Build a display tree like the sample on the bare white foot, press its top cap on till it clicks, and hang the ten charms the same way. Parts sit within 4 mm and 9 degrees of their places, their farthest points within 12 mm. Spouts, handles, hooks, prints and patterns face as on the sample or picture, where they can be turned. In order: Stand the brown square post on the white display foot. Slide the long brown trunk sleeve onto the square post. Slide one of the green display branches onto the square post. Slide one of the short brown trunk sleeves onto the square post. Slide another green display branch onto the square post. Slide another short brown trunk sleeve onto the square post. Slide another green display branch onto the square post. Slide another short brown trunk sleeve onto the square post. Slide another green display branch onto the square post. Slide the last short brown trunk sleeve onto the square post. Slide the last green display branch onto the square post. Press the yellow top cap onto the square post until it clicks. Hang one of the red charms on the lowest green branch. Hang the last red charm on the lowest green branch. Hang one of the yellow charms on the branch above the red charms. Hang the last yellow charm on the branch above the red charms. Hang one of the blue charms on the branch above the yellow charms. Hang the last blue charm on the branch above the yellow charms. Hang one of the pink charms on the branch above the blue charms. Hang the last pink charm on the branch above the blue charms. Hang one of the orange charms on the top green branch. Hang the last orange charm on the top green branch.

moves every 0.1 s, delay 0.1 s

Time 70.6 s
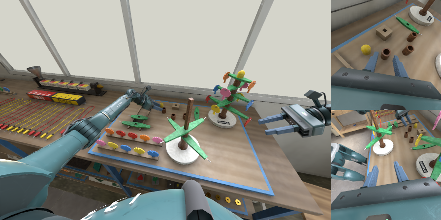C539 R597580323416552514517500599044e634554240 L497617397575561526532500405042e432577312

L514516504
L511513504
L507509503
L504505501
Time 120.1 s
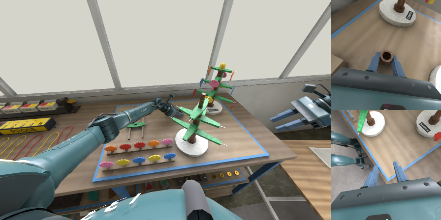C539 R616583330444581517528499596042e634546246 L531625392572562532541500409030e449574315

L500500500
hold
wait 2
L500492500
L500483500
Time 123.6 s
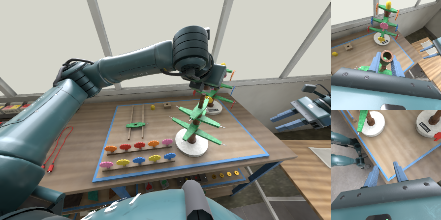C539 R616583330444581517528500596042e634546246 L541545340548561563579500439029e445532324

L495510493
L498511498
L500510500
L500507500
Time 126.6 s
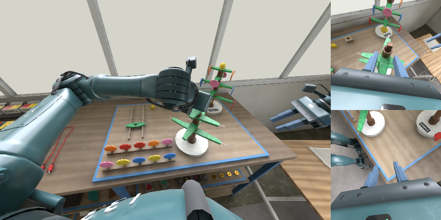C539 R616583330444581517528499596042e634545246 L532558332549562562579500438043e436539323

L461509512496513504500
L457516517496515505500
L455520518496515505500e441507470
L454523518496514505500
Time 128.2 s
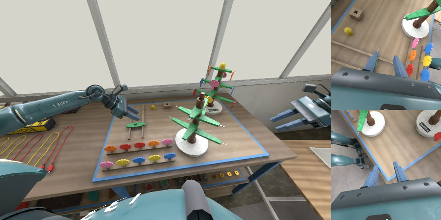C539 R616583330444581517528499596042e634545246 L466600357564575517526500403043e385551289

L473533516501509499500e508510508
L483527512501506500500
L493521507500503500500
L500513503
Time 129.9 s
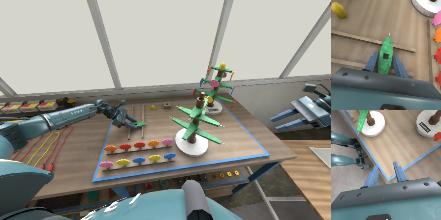C539 R616583330444581517528499596042e634545246 L459625364566574508512500401043e391561295

L500500500
L500500500500500500460
L500500500500500500460
L500500500500500500460
L500500500500500500466
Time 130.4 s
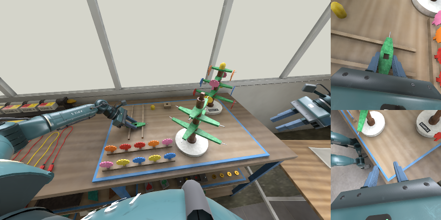C539 R616583330444581517528499596042e634545246 L459625364566574508512500401034e392561295

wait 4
L501492500
L502483500
L505471500500501500500
L511463499500503501500
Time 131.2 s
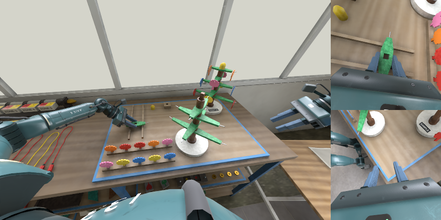C539 R616583330444581517528500596042e634545246 L460622364566574508513500401034e391560294

L520457499500505501500
L529456498500507501500
L534456497500508500500
L536456497500509500500
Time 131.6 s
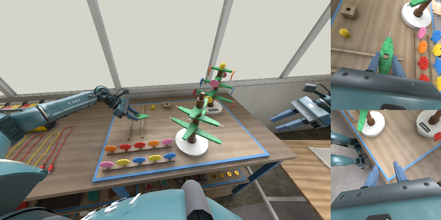C539 R616583330444581517528499596042e634545246 L467605363566575504506500400034e392555297

L536457498500509500500
L537458498500510501500
L538460497500510500500e525485523
L539461496500511500500
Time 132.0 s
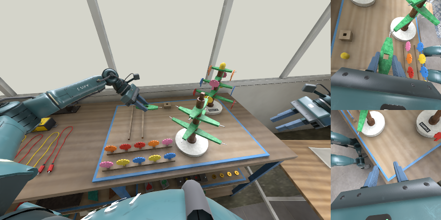C539 R616583330444581517528500596042e634545246 L482587362565576496493500400034e400551306

L541463494500511500500
L542464493500512500500
L543466491500513499500
L543467490500514499500
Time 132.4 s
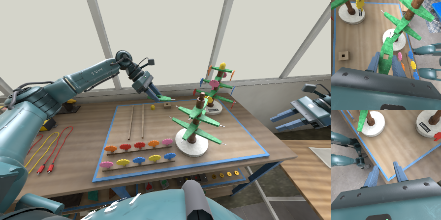C539 R616583330444581517528499596042e634545246 L499572360563576485477500403034e413545315

L544468489500515499500
L545469488499515499500
L545470487499515499500
L543471487500514499500
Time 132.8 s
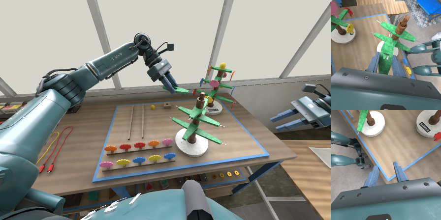C539 R616583330444581517528499596042e634545246 L517558356560575472457500410034e432538322

L537475487500512499500
L530481487500510499500
L520490487500506499500
L511497487500503500500
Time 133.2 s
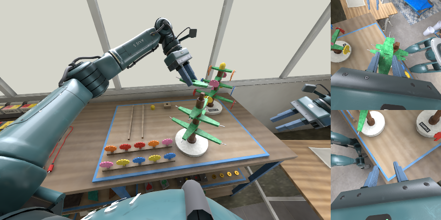C539 R616583330444581517528499596042e634545246 L533548351554574461442500419034e450531324

L504500491
hold
hold
hold
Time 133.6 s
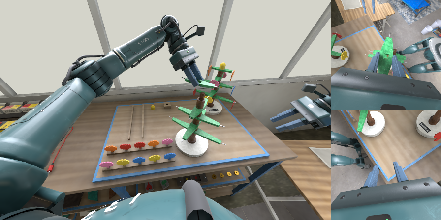C539 R616583330444581517528499596042e634545246 L536547347553574460440500420034e452531324

hold
L501501495
L502501489500501500500
L503501482
L504501480501501500500
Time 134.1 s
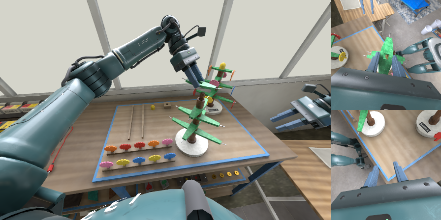C539 R616583330444581517528500596042e634545246 L536547344553574459439500421034e451532324

L504503481
L503506486
L501509493
L500510498
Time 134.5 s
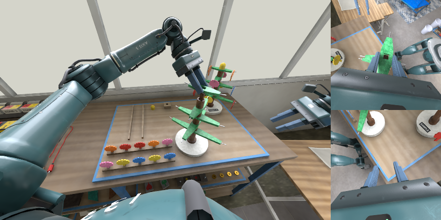C539 R616583330444581517528499596042e634545246 L538549337553575460439501421034e448534324

L500509500
L501507500
hold
L500501500
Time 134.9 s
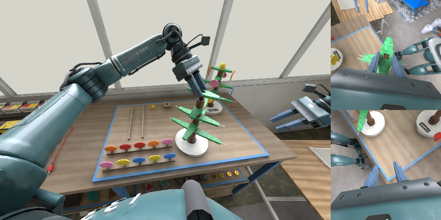C539 R616583330444581517528499596042e634545246 L538553337553575460439501421034e447536324

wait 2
L500506500
L501513499
L501515499
L501511500
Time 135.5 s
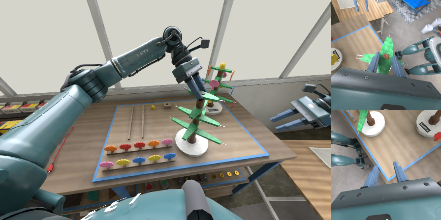C539 R616583330444581517528499596042e634545246 L538555336553575460439501421034e446537324

L500506500
hold
hold
hold
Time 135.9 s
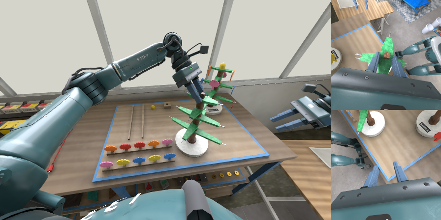C539 R616583330444581517528499596042e634545246 L538558336553574459439501421034e446539324

L500501500500500500511
hold
hold
hold
L498497502
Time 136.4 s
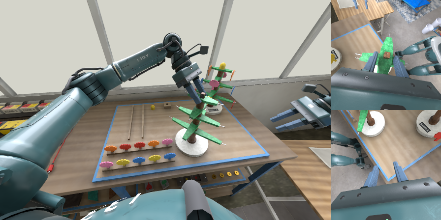C539 R616583330444581517528500596042e634545246 L538558336553574459439501421045e446539324

L494492505
L487488509500499501500
L480486514500497501500
L475491519501493501500e480493498
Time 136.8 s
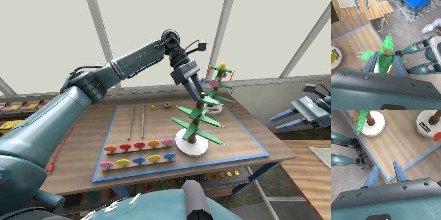C539 R616583330444581517528499596042e634545246 L536556338553575460439500421045e445538324

L471502523501488501500e471496497
L468514525501484502500e467503496
L466520526501482503500
L467524527501481503500
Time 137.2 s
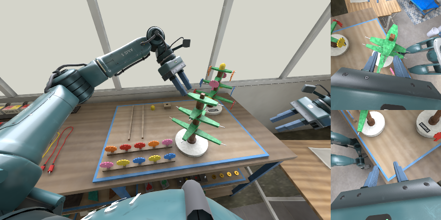C539 R616584330444581517528499596042e634545246 L524557347557576469452501412045e434537323

L469524528501481503500
L470525529500482503500
L471526531500482503500
L472528532500481503500
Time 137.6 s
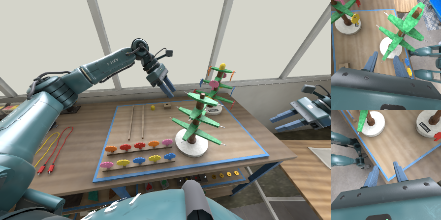C539 R616584330444581517528499596042e634545246 L511566359560579486477500403045e422541320

L473530532500481503500
L474531533500481504500
L475533533500481504500
L477534533500481503500
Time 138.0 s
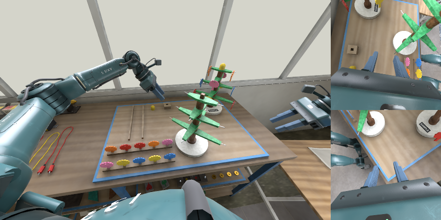C539 R616584330444581517528499596042e634545246 L499579372558582502504499400045e417544317

L477537533500481503500
L478537534500481503497
L479537534499482503500
L479537533499482503500
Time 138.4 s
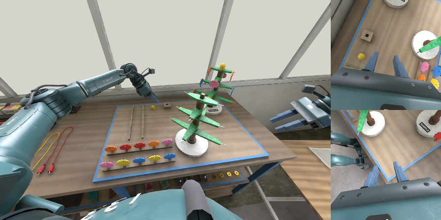C539 R616584330444581517528499596042e634545246 L490594386552584516530500405041e417549317

L479537533499481502500
L481535531499482502500
L483533528499484502500
L489528522500488501500
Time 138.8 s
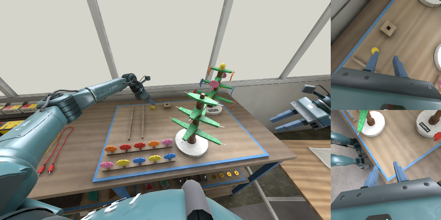C539 R616584330444581517528499596042e634545246 L481609399543586527554499416042e423553318

L496522513500493501500
L500513507
hold
hold
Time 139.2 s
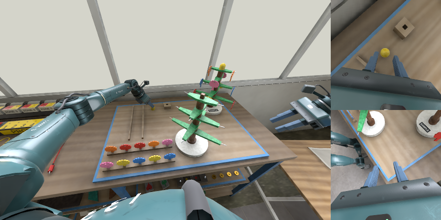C539 R616584330444581517528499596042e634545246 L479618406539587531563500422042e430557320

hold
hold
hold
L502505501
L503511502
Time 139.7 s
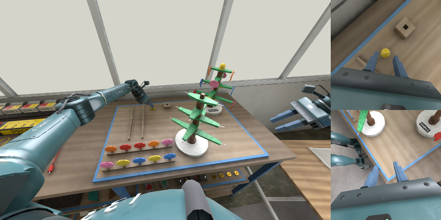C539 R616584330444581517528499596042e634545246 L479618406539587532563500422042e431557320

L505516503
L506517504
L506515504
L504511502
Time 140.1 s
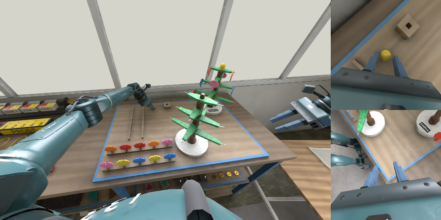C539 R616584330444581517528499596042e634545246 L481624408539587531563500422042e436560320

L502506501
hold
hold
L499499500500500500460
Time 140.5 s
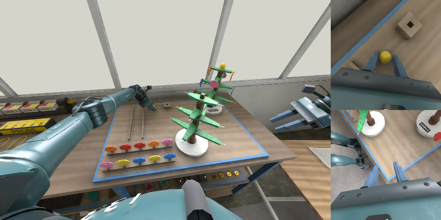C539 R616584330444581517528499596042e634545246 L482626408539587532563500422042e440561320

hold
hold
hold
hold
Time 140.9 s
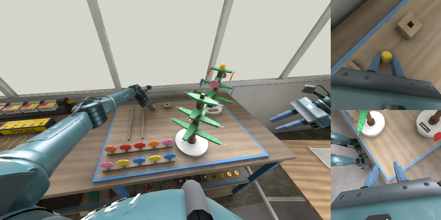C539 R616584330444581517528499596042e634545246 L481626408539587531563500422029e440561320

hold
L500492500
L501482499
L503469494
L506462486500502500500
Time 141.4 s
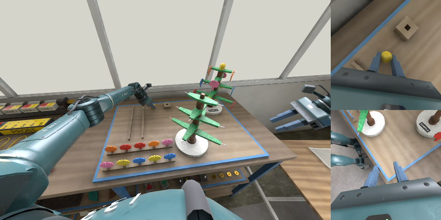C539 R616584330444581517528500596042e634545246 L482622408539587532563500422029e438559321

L510457476500504499500
L514457467500505499500
L516458463500505500500e468476493
L517458462500505500500e474477493
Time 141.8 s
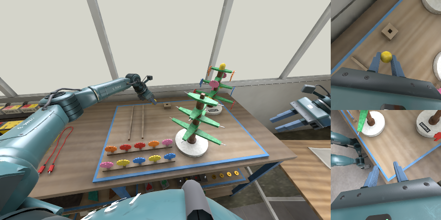C539 R616584330444581517528500596042e634545246 L486604397541586530559500419029e423552319

L517458462500505500500
L518458462499504500500
L518458463499504500500
L520459463
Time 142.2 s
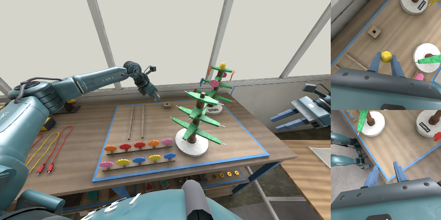C539 R616583330444581517528500596042e634545246 L493586381542586528555500416029e414542316

L521459463500503500500
L522460462
L523461462499502501500
L525463462498503501500
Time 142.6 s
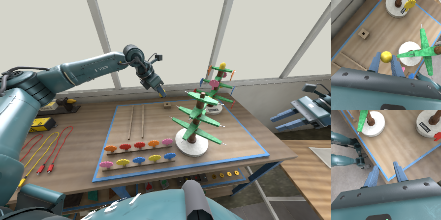C539 R616583330444581517528500596042e634545246 L501570366543586527552501415029e413535315

L526464463499503501500
L528466463499504500500
L531468462500505500500
L534471463500506500500e524478505
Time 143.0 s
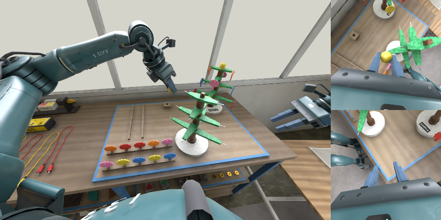C539 R616583330444581517528500596042e634545246 L512555350543587523548500412029e418527317

L536476467500507500500
L534483474500507499500
L528492484
L520498493500502499500
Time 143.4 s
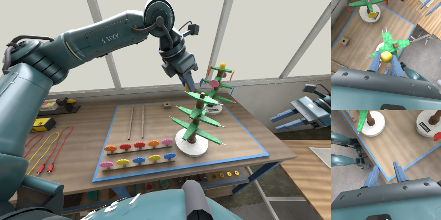C539 R616583330444581517528499596042e634545246 L526546338545587520539500408029e428520319

L511501498
hold
hold
hold
hold
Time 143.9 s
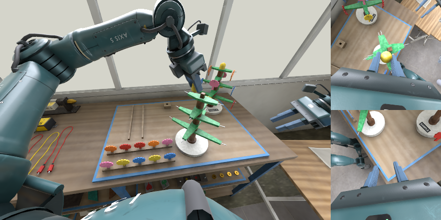C539 R616583330444581517528499596042e634545246 L530546337546587519539500408029e433519320

L506500500
L512501500
L517502500
L518503500
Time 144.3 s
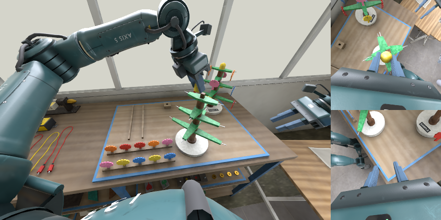C539 R616583330444581517528499596042e634545246 L534547337546587519539500408029e435519320

L513506500
L506509501
L501510501
L500508500
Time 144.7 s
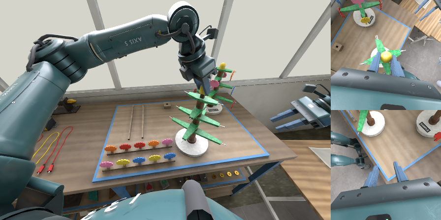C539 R616583330444581517528499596042e634545246 L538549337546587519539500408029e440519321

hold
hold
hold
L500504500
L500508500
